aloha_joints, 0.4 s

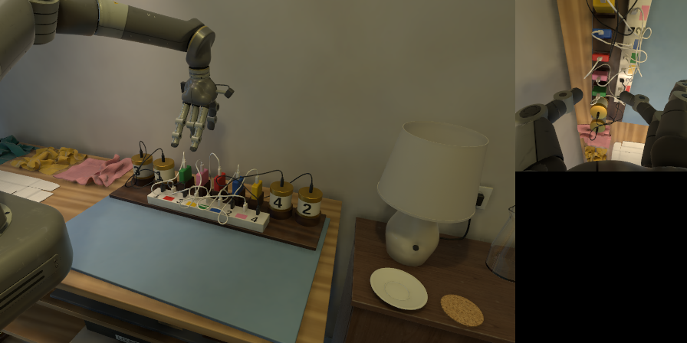R joints -38 70 -69 70 -87 -86 -3, 775 68 282, 13 3 -99, -99 -2 -13, 64, tips 0 -44 170, 30 123 159, 0 43 172, -30 124 157. Torso joints 976. Base. Camera -74 -423 627, 84 30 -45, 35 -93 4
[-0.659, 1.226, -1.200, 1.217, -1.514, -1.501, -0.047, 0.42, 0.000, -0.044, 0.170, 0.030, 0.123, 0.159, 0.000, 0.043, 0.172, -0.030, 0.124, 0.157, 0.976, 0.000, 0.000, 0.000]

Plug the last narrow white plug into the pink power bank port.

[-0.860, 1.144, -1.285, 1.576, -1.503, -1.450, -0.223, 0.42, 0.000, -0.045, 0.170, 0.030, 0.125, 0.156, 0.000, 0.043, 0.172, -0.030, 0.124, 0.157, 0.977, 0.000, 0.000, 0.000]
